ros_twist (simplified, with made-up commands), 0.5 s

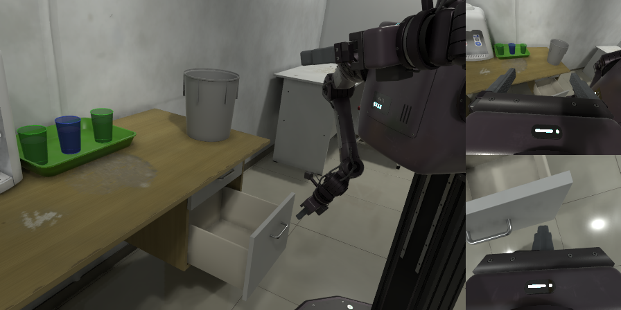R 62 -406 519, 29 -42 -86, -83 -56 0, 0. L 346 102 1173, 25 -94 -25, -95 -28 13, 110. Camera 651 603 1231, -27 -88 -40, -96 25 8

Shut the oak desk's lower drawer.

right_twist: {linear: {x: 0.059, y: -0.061, z: -0.017}, angular: {x: -0.09, y: -0.06, z: 0.12}}
right_gripper: {position: 0.000}
left_twist: {linear: {x: 0.001, y: -0.001, z: 0.000}, angular: {x: 0.00, y: 0.00, z: 0.00}}
left_gripper: {position: 0.110}
